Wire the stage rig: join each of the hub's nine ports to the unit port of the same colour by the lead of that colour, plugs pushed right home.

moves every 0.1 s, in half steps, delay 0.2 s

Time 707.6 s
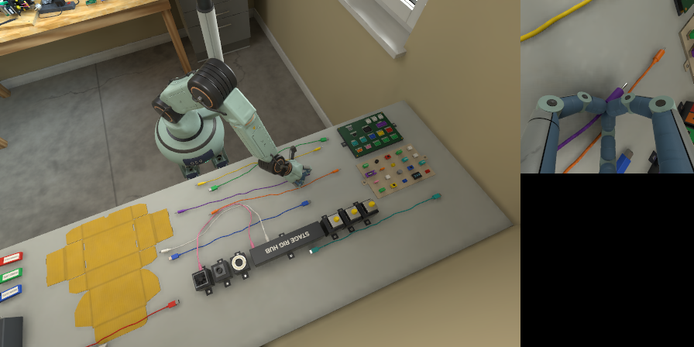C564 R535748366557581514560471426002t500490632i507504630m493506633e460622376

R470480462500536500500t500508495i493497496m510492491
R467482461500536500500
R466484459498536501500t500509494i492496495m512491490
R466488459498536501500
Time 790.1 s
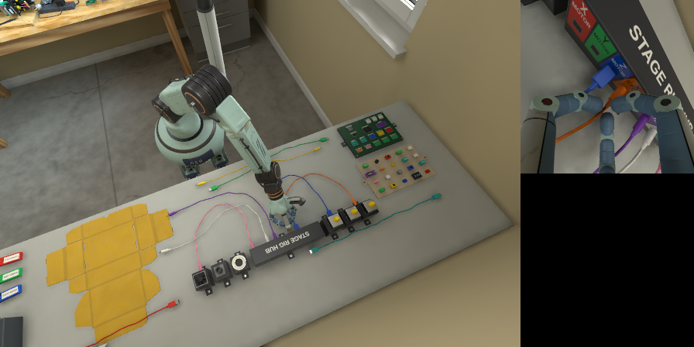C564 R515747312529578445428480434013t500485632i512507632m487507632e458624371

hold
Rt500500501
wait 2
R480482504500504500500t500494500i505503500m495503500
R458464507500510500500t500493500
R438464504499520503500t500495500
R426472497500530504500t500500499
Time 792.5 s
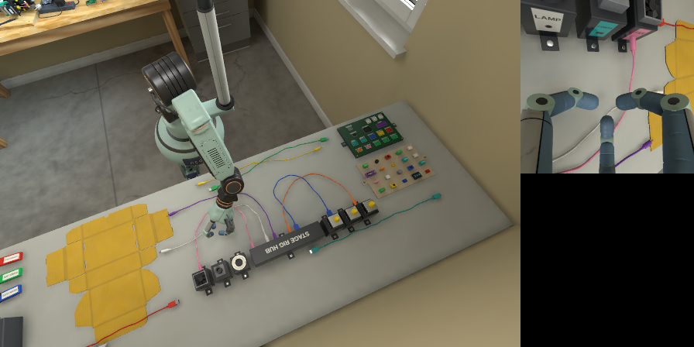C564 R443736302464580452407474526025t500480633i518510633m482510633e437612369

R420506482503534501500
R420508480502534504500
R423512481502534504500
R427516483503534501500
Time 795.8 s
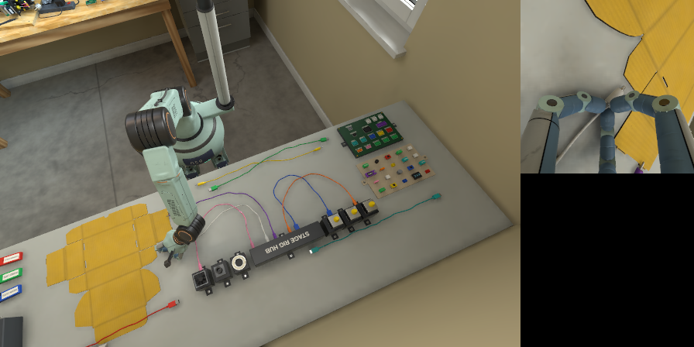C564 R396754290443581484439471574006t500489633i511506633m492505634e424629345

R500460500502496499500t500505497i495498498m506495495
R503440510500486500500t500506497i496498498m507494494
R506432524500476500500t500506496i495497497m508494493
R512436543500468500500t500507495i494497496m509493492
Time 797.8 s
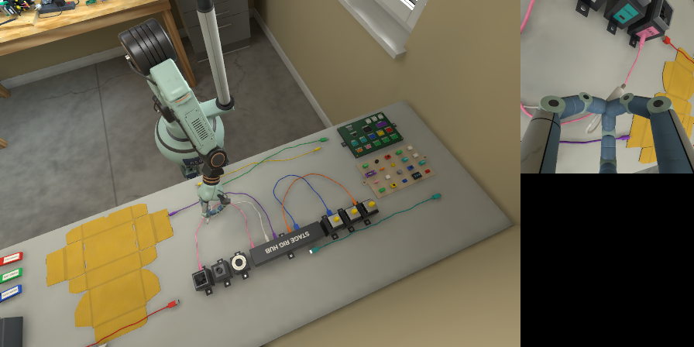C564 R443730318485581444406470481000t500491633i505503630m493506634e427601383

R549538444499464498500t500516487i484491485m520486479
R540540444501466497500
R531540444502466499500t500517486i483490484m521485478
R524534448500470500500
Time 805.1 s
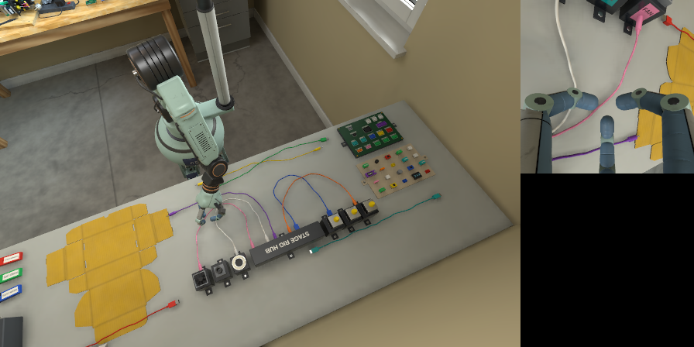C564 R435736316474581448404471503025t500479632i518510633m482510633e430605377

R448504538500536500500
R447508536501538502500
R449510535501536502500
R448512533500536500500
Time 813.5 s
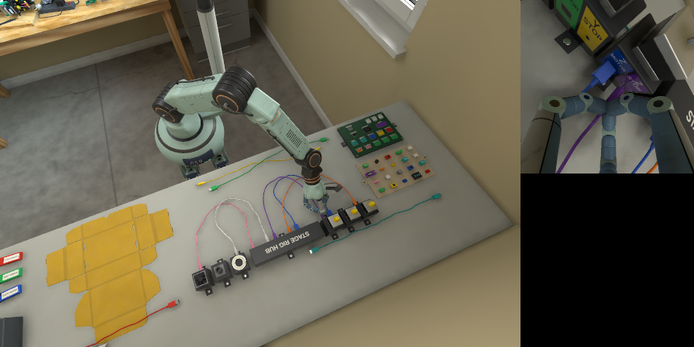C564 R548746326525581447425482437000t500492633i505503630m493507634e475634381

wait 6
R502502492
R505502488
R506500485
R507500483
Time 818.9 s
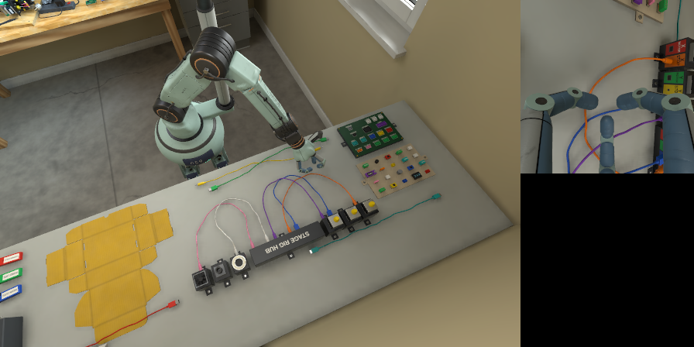C564 R546736373554581477496475403026t500479633i518511632m482510633e462615394

R503504567498464501500
R503504567498464501500
R503504567498464501500
R505506568497464499500
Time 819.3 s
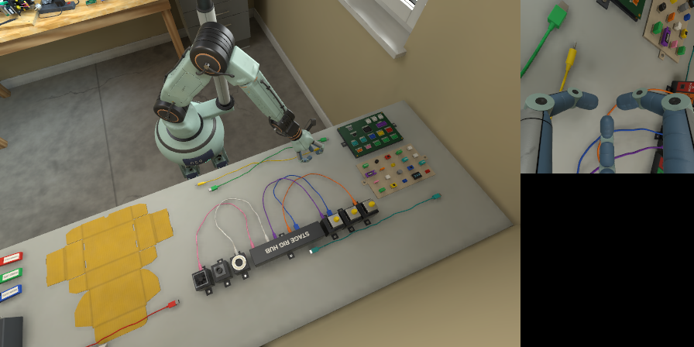C564 R547736388557581490521474406026t500479633i518511632m482510633e462614397

R507510567499464498500
R510514568499464498500
R512520560497466499500
R514524551498470501500
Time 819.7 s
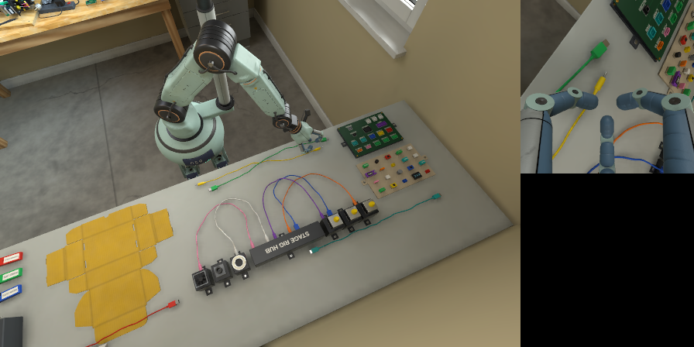C564 R548738403558581504545472415026t500479633i518511632m482510633e463614400

R509518529500482500500
hold
hold
hold
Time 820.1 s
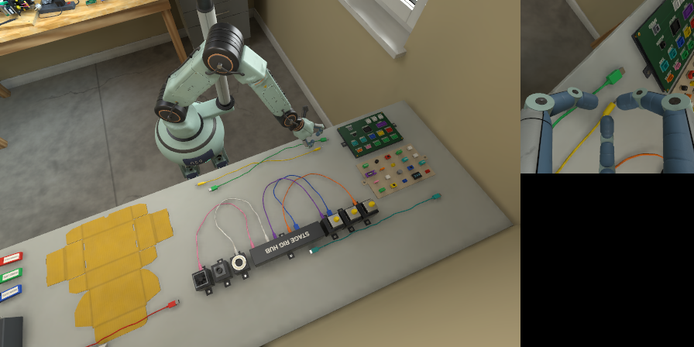C564 R550742412557581513559470425026t500479633i518511632m482510633e468617402

R522516506
R541532512500504500500
R541538512
R531536510500504500500
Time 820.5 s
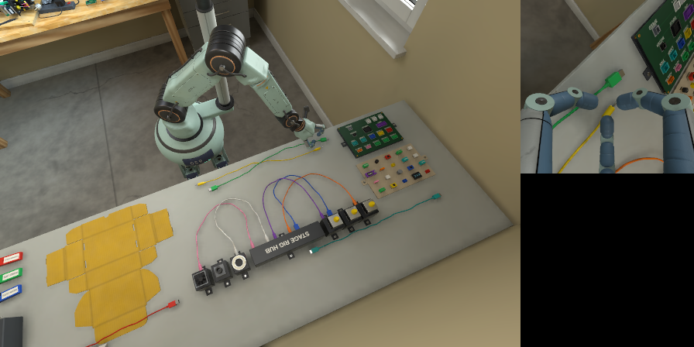C564 R553744413557581513559470425026t500479633i518511632m482510633e470619402

R522530506
R515526503
R507518501
hold
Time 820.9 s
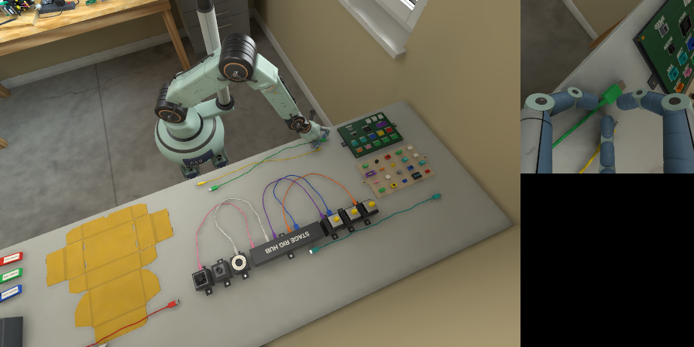C564 R559752415557581511557471423025t500479633i518511632m483510633e477626404

hold
hold
Rt500501500i499499500m501499500
R501506497t500504500i496497500m505497500
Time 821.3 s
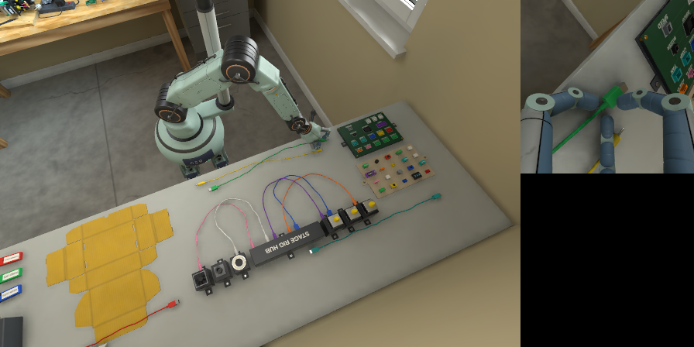C564 R560753415557581512557471423025t500480632i518511632m482510633e478628404

R501508497
Rt500504500i496498500m505497500
R502508499t500504501i496498500m504497500
Ri496498500m504497500
R503508496499500498500t500504500i496498500m504497500
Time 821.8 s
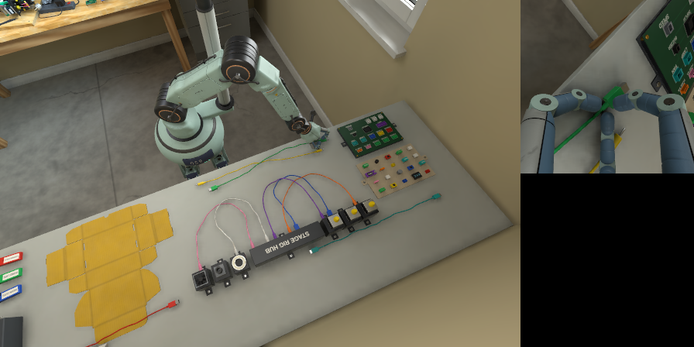C564 R560753415557581512557471423015t500484632i514508633m488508633e478628404

R503508496t500504500i496497500m504497500
Rt500505500i499500500m504497500
Rt500502500i500501500m500500499
Rt500503498i494497497m506497496
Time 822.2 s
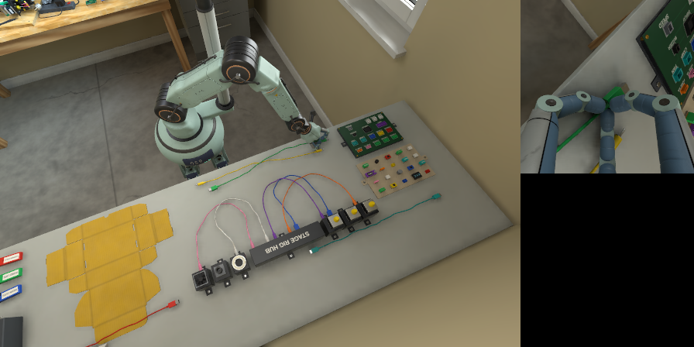C564 R560753415558581512557471423006t500489633i511506632m492505633e479629404

R502506499i493497497
R501496497t500504497i493496496m507495495
R501486497i493496497
R502470499t500505497i495497498m507495494
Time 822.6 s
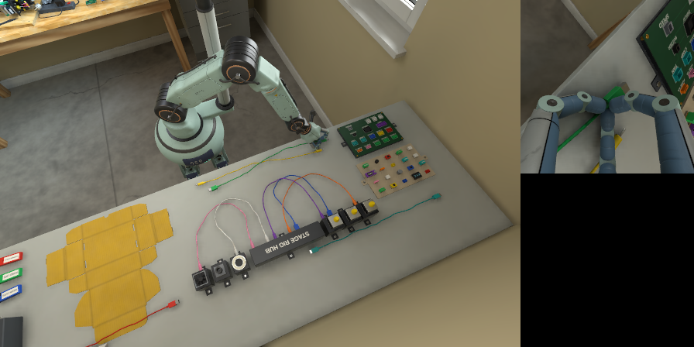C564 R560753415558581511557470423004t500489633i510505631m492505633e479629404

R498460501t500506496i495498497m508494493
R498472501i495498497m509494493
Rt500507495i494497496m510493492
Rm511493491
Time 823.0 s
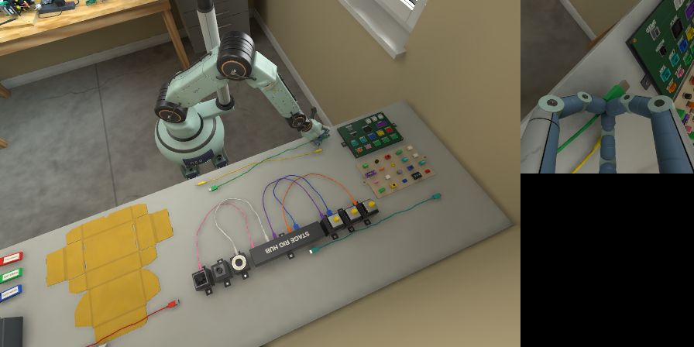C564 R560747415558581511557470423001t500490633i506503630m493505633e476625404

Rt500508495i493497495m511492491
R500498500t500509494i492497495m512492490
R500494500502502499500i492496494m513491489
R503474501503506494500t500510493i491496493
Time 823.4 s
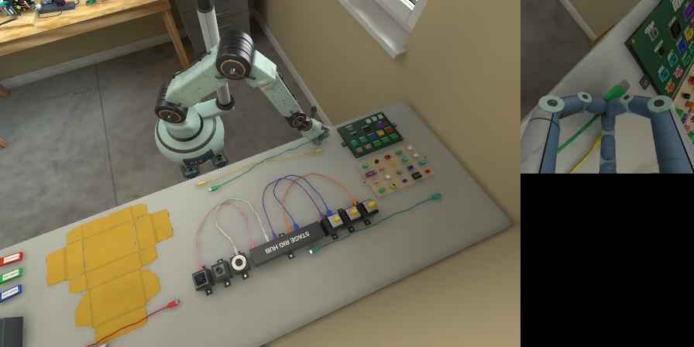C564 R560747415558581511557470423001t500490633i506503630m493505633e475624404

R505454502505510488500i490495493m514490488
R512434500506516485500t500511492i490495492m515490487
R519420497507520480500i489494492m516489486
R526410493505524477500t500512491i488494491m516489485
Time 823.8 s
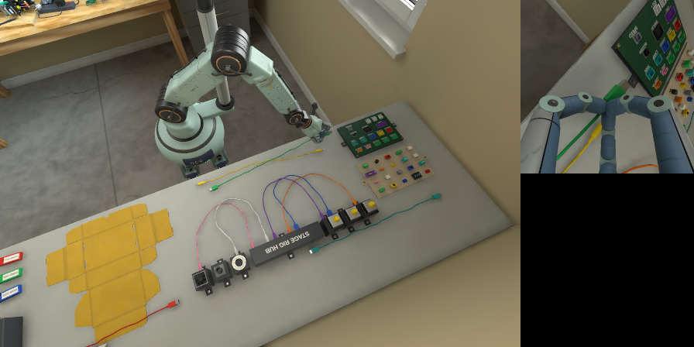C564 R561740415563577510550470419000t500490633i506502630m493506633e472621404

R531406485504528475500
R534412475503530476500t500513491i487494490m517488484
R532424459502532478500
R527454442500534484500t500514490i486493489m518488483
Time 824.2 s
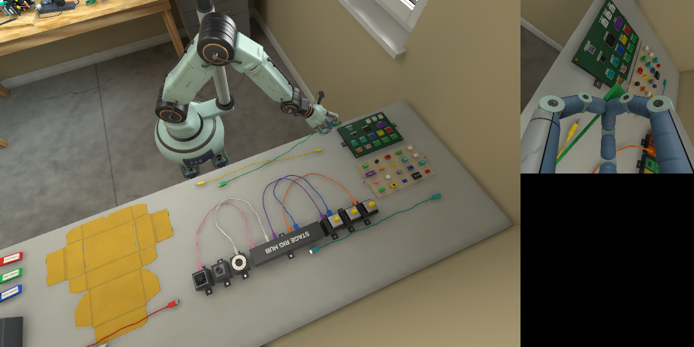C564 R567720412576565500529466410000t500490633i506502630m493506634e464613407

R521482427500536491500i486493488
R515508419501538497500t500515488i484492486m520486480
R509524417500540500500t500516487i483491485m521486479
R507532421497540504500m522485478
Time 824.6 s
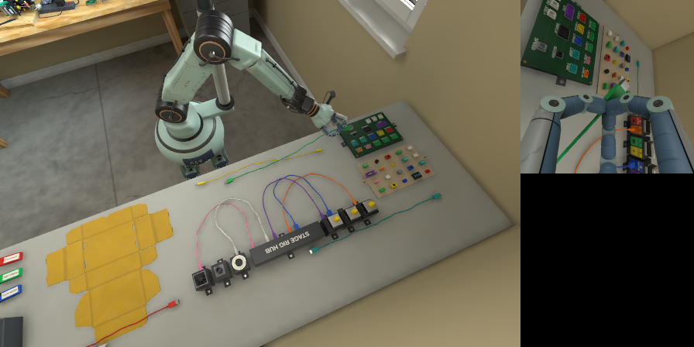C564 R573711398580557480502465406000t500491633i506503630m493506634e462612407

R504536425499540507500i482491484m522485477
R501540427500538509500t500517486i482490483m523485476
R499540428502538508500t500518485i481490482m523484475
R497542428503538510500
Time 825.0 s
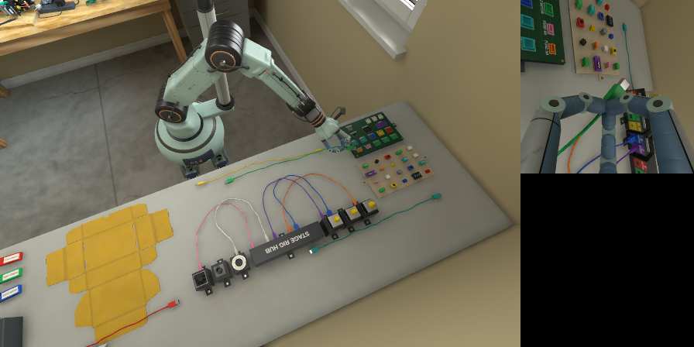C564 R574718381568560458476465410000t500491633i506502631m494506634e469618405

R495544432506538511500
R494544435508538510500
R493544438508536510500
R493544438512534509500t500514489i485492487m519486481
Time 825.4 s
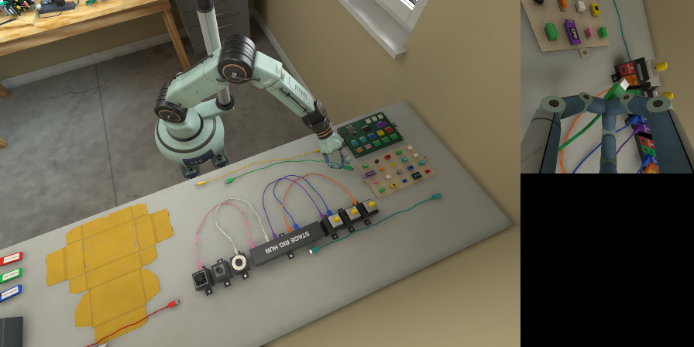C564 R572728365550566444454465418000t500491633i506503631m494506634e476626402

R495544437514534508500t500513490i486493489m518487483
R496544438517534507500
R498542442519532506500
R502536446518528504500
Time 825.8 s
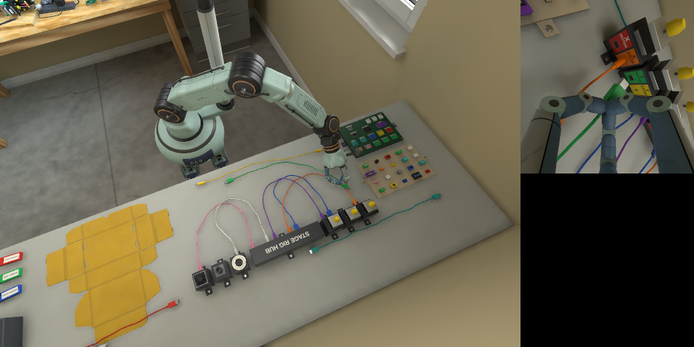C564 R571739349527576441434470431000t500491633i506502631m494506635e484640396

R504530457514522501500
R503516476508512498500
R501504493
hold
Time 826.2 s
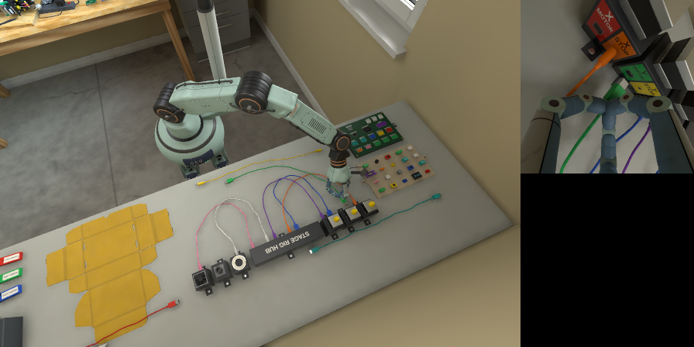C564 R571745340517582446425475439000t500491633i506502631m494506635e487648391

hold
hold
hold
hold
hold
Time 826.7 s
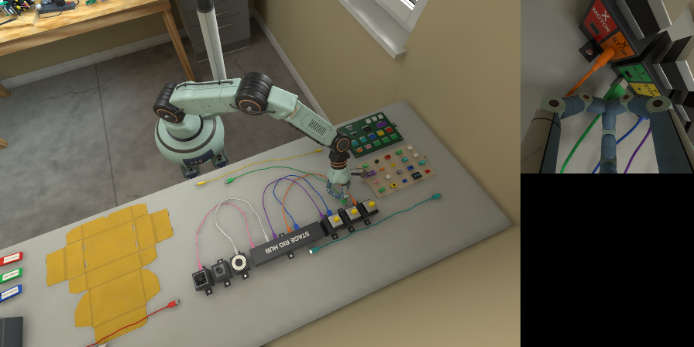C564 R571745340518582446424476439000t500491633i506502631m494506635e487649391

R503506494495502503500
R508512486491504505500
R507510487495504503500
R504502491
R502498492
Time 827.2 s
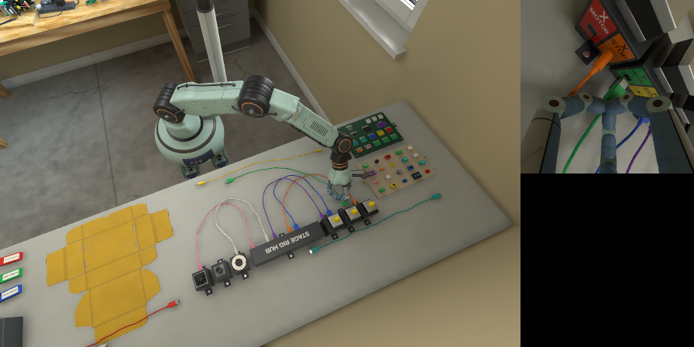C564 R572747338515580442424472442000t500491633i506502631m494506635e489652391

R504500491
R504500491
R504500491
Rt500515488i484492486m520486480
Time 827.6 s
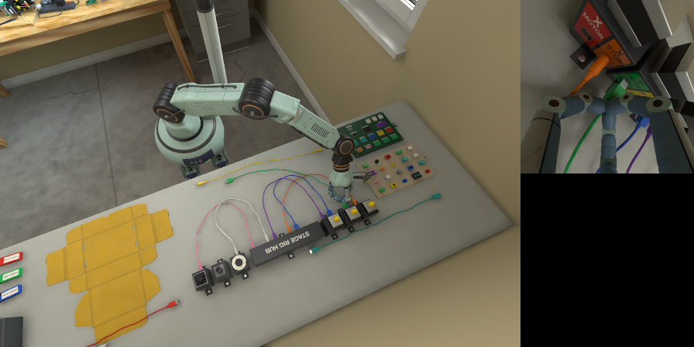C564 R573747337515580442423472442000t500491633i506502631m494506635e489654390

R502500492t500517487i482491484m522485477
Rt500518485i481490481m523484474
hold
hold
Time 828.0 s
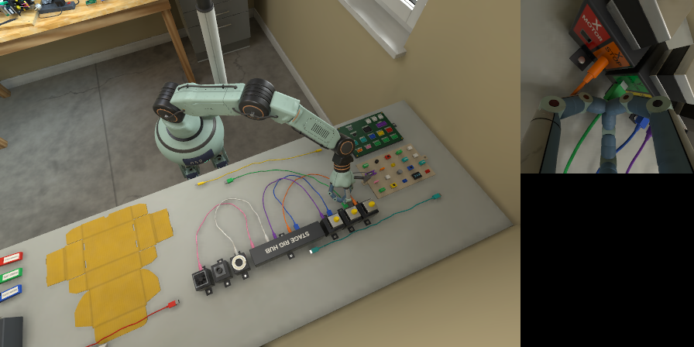C564 R573746336515580442423472442000t500491633i506502631m494506635e490655390

R502500492
R504500486
R505500484
R506502481
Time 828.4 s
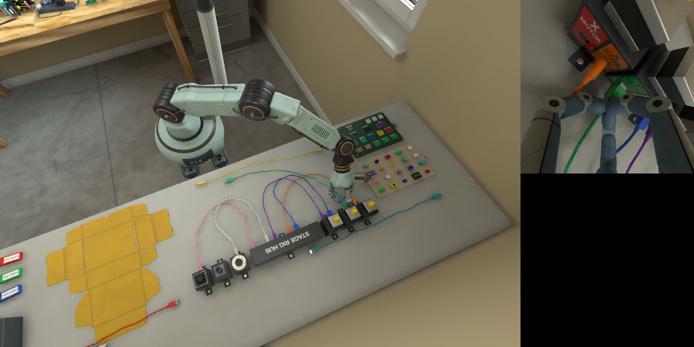C564 R573747336515580442423472442000t500491633i506502631m494506635e490655390

R507502476497500499500
R506500474i481490482
R505500479
hold
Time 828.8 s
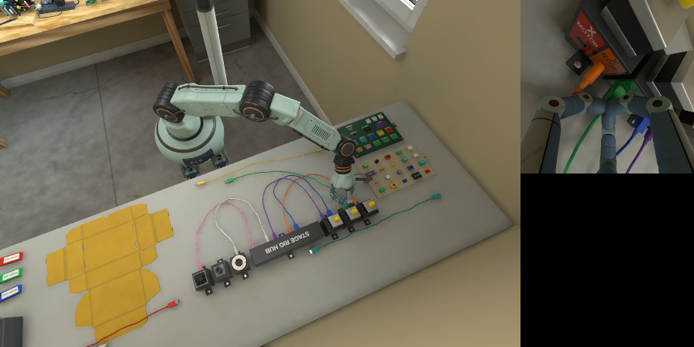C564 R574747334515580442423472442000t500491633i505503630m493506635e490657389

hold
R503502489
R500502496
R497502499
R497502499
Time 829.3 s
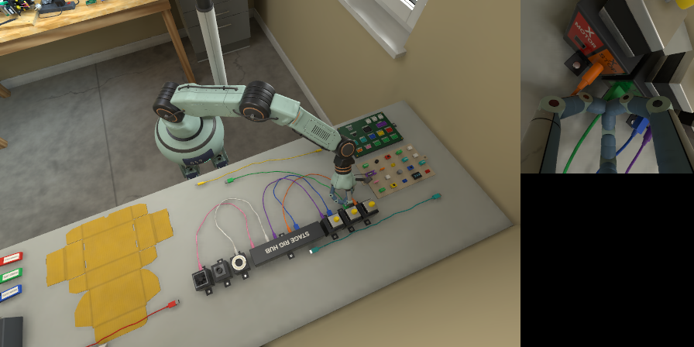C564 R574746334515580442423472442000t500491633i505503631m493506635e490657389

R498500501
hold
Rt500517487i483491484m522485477
Rt500516487i483491485m521485478
Rt500515488m521486479
Rt500511491i489494490m515489484
R500500500t500502496i499500497m503496493
Rt500495499i506504501m494501497
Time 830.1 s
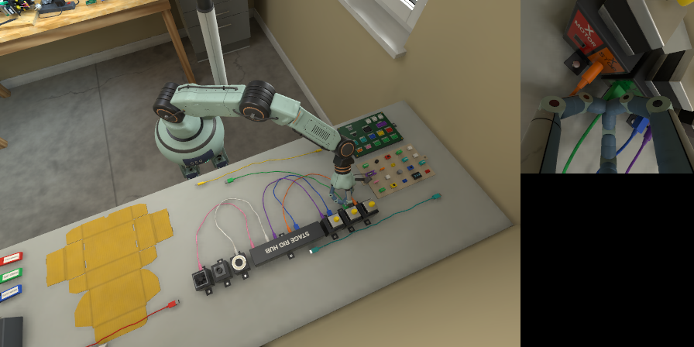C564 R574747334515580441423472442000t500491633i506502631m494506635e490656389

R500500500t500494499i507505502m493501498
Rt500494501m493501500
Rt500496501m497501501
R500500500t500497501
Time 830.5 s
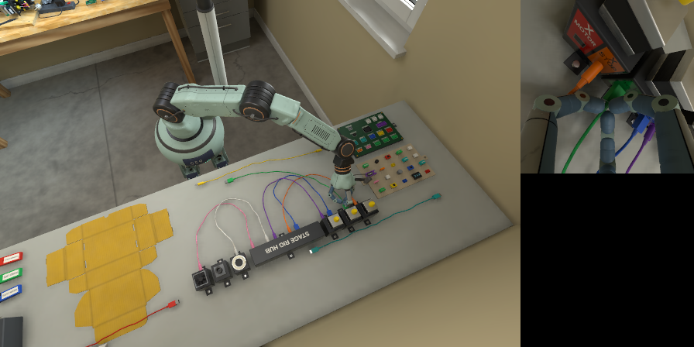C564 R574747334515580441423472442010t500487632i511506631m489507632e490656389

hold
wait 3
R481482515500504500500t500492501i505503500m495503500
R458464528501512502500t500491501
R439460534501522502500t500495500
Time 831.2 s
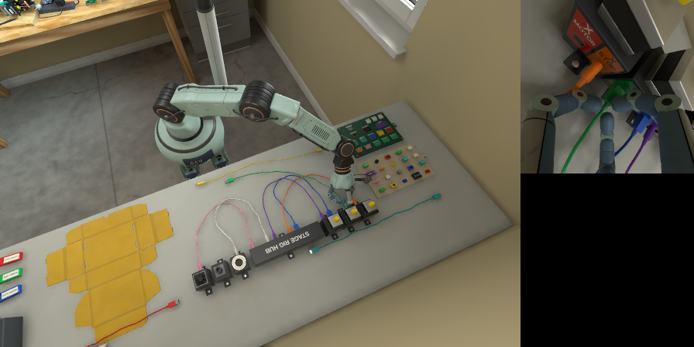C564 R573747334515580441423472442014t500484632i513507632m487507633e490656389

R426470536500532500500t500501499
R419478535500538500500
R414484534501540502500t500502500
R414488534501538502500
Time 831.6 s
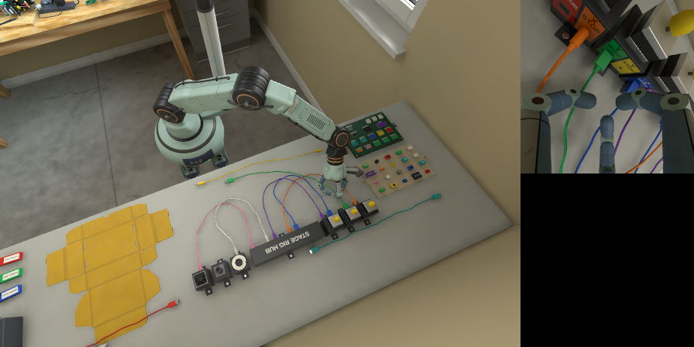C564 R561740341506580440415472454026t500477633i517510632m482510633e485643392

R414490531501538502500
R412492530501540502500
R412494530501540502500
R412496530501540502500
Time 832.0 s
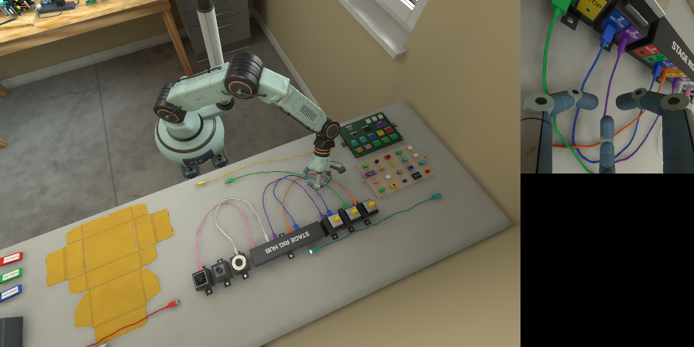C564 R542737348489580441406473480025t500479633i518510632m482510633e480634395

R412498530502538504500
R413500529502538504500
R412500527501540502500
R411502528501540502500
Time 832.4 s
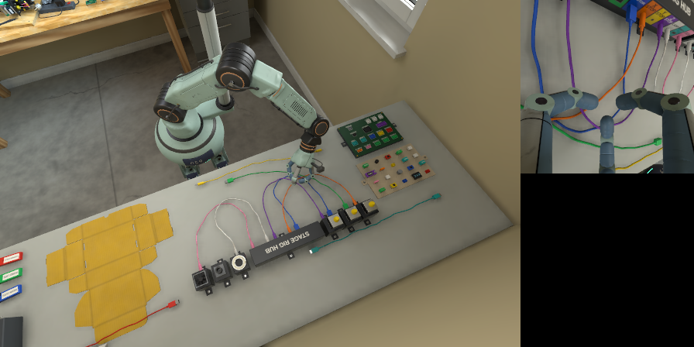C564 R522736355473581448404472507025t500479633i518510632m482510633e475627396

R410502527501538502500
R410504527501538502500
R411506526503540501500
R411508526503540501500
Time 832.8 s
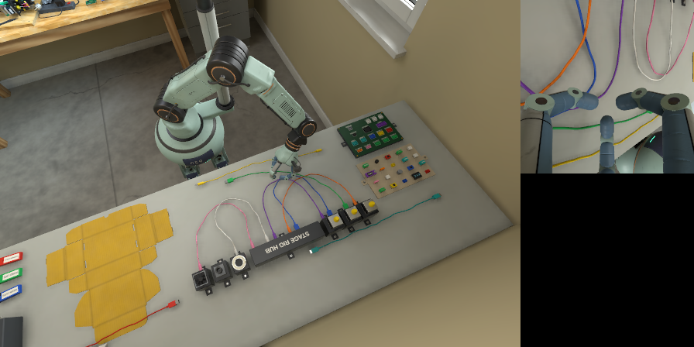C564 R503736361459581458410472533025t500479633i518510632m482510633e470621395

R411510524501538502500
R412512523501538502500
R419514519500536500500
R430518513502530499500
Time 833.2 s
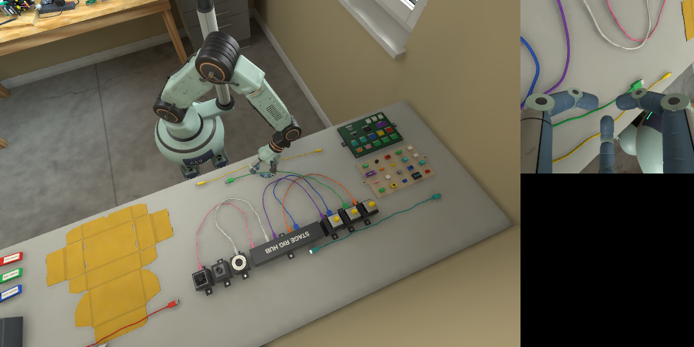C564 R483738367449581472423471557025t500479633i518510632m482510633e464617393

R443520508502526499500
R468514504501516502500
hold
hold
